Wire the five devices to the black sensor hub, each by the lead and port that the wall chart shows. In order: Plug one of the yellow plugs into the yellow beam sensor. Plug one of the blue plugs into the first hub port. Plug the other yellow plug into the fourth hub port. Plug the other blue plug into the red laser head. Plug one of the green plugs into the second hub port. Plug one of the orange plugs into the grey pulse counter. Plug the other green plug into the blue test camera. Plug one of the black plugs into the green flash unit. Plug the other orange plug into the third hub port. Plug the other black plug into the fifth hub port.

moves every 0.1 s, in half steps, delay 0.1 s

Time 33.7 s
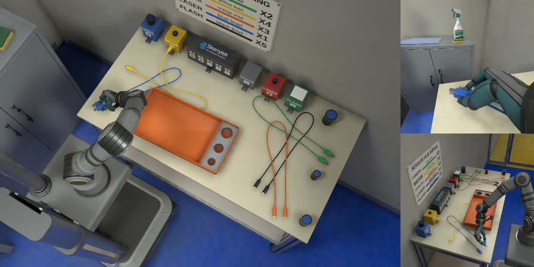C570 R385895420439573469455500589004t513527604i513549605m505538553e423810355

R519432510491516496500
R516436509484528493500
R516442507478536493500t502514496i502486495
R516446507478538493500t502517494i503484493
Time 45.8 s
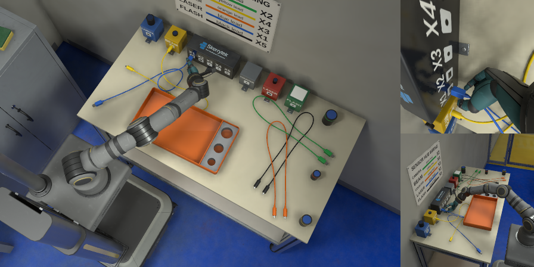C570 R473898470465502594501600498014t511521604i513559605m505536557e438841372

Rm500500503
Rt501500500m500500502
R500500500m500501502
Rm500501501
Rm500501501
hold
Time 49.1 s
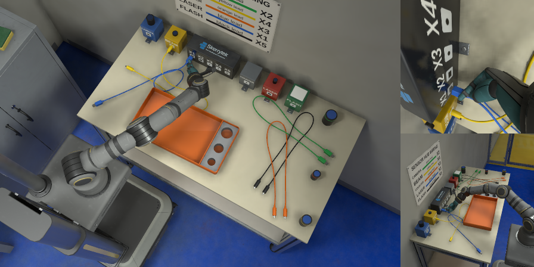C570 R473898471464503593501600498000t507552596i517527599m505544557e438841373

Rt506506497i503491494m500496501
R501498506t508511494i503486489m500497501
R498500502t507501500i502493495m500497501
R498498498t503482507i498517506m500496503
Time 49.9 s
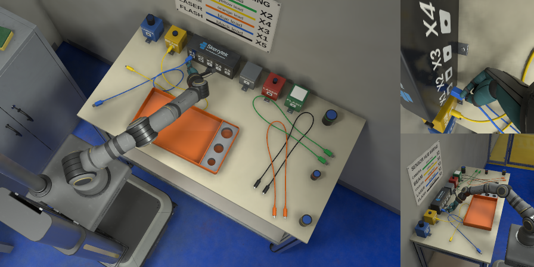C570 R474898469465502594502600498000t505539600i515538600m505538561e438840372

R485502497t508487501i497528504
R479502486t504502500i497527503e505486476
R484500485t501508500i498513501
Ri500497500
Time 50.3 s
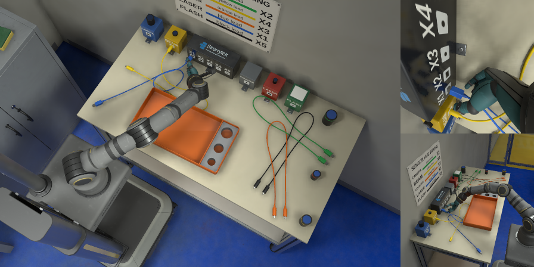C570 R472898469464502593501600498026t514513605i512567606m505536562e438839370

Ri500492500
Ri501492500
Ri501493500
hold
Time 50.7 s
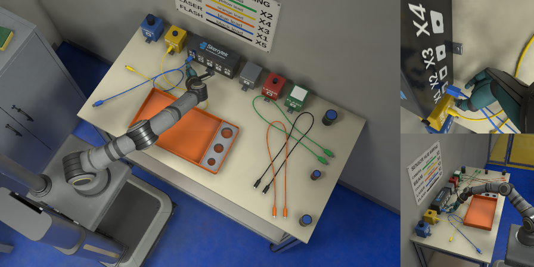C570 R472898467464502593501600498017t513520605i512563606m505536562e439838368

hold
hold
R498500500
R495502505
R492504510t500504500i499496500
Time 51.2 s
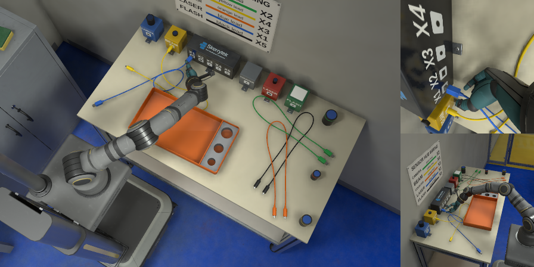C570 R472898467464502593501600498015t513520605i513559606m505536562e439838368

R492506510t500506500i500494500
R495504505t500506500i500493500
Rt500506500i501493500
Rt500506500i501493500
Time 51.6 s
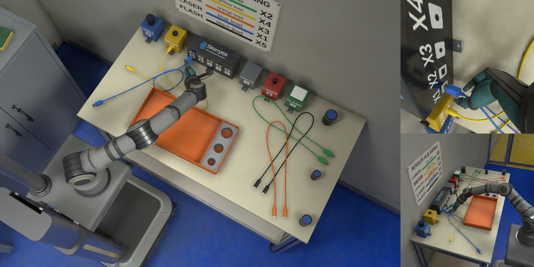C570 R471899468464502593501600498007t513525605i513553606m505536562e439839369

Rt500506500i501493500
Rt500507499i501493499
Rt500507499i500495499
Rt501509497i501490496
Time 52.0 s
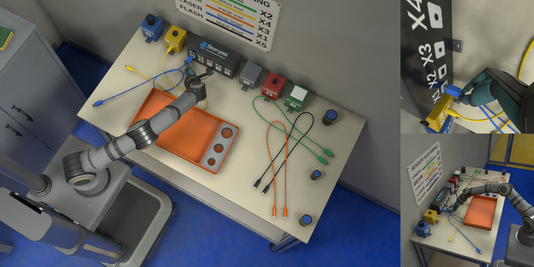C570 R471899468464502593501600498000t513530605i514547606m505536562e439839369

Rt503524489i505475488m500500498
Rt505536479i508464477m501500497
Rt506538476i509462473
R502498500m500500497
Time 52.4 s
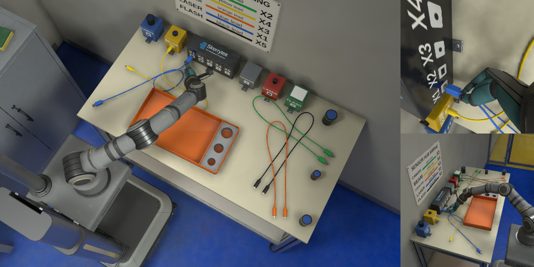C570 R471899468464502593501600498000t513533605i514545606m505536560e439839369

R508496500m500500497
R513494503t505534478i508466475
R515492511t504528484i506471482m500500497
R514494519
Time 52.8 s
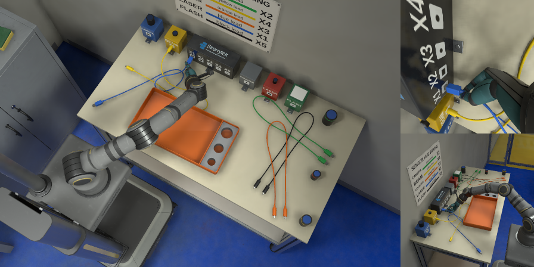C570 R472898468464502593501600498000t513536603i514543605m505536557e439840370

R512494526t504530481i507468478m500500497
R513494530t508530480i508469476
Rt509528481i507471477m500501498
Rt509526483
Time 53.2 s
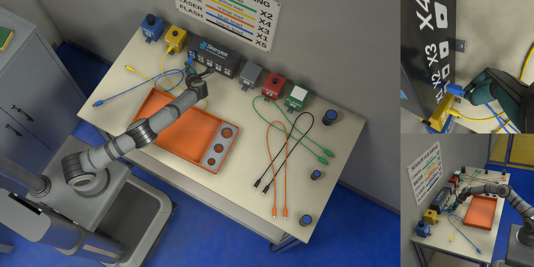C570 R471898470463503593501600497000t508542600i515538603m505536554e438842372

R519494520m500501499
Ri507472479
hold
hold
R508496507t509520488i506476483
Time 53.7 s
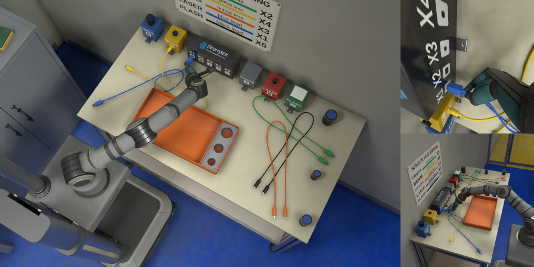C570 R471898470463503593501600497000t508544599i515536603m505538553e438842372

R499498496t507504498i502493495m500499504
R497498495t504484504i498514502m500499508
Rt504476505i498522503m500499505
Rt505474505i497524502m500500505
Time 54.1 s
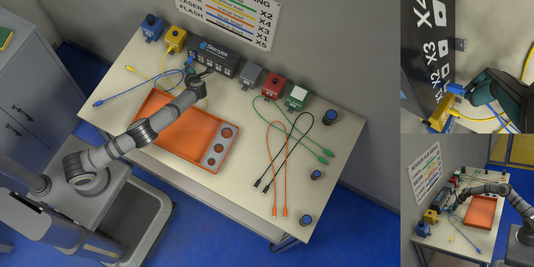C570 R471898470464502593501600498000t507540600i515540602m505536558e438839371

R501498496t505482503i498517502
R506494480t502494501i499506500
R512482463t501500500i500499500m500500502
R514460450
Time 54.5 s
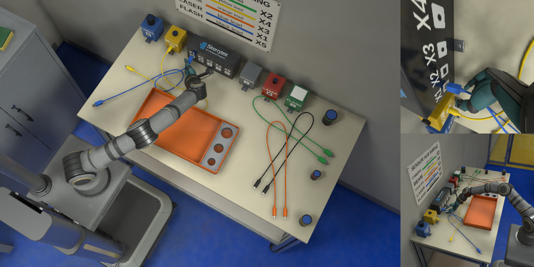C570 R471898468464502593501600498017t513519604i512560605m505537561e439838369

R506440452t500501500
R499432459
R495438468
R496458480
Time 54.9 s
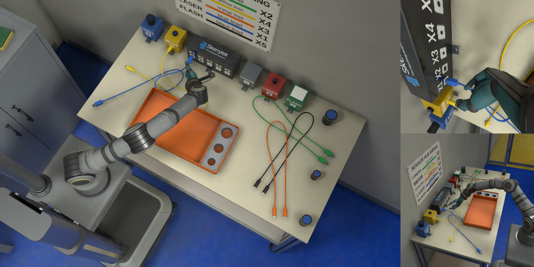C570 R472888460465502594501600498015t513520604i513559605m505536562e437831363

R498478490
hold
R500498500
hold
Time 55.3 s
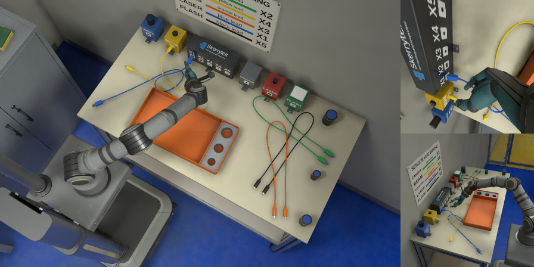C570 R472884458465502593501600498015t513520604i513559605m505536562e436827361

hold
R504512507500510500500
R509526514502522502500
R511540520502534502500
R513546522502540500500
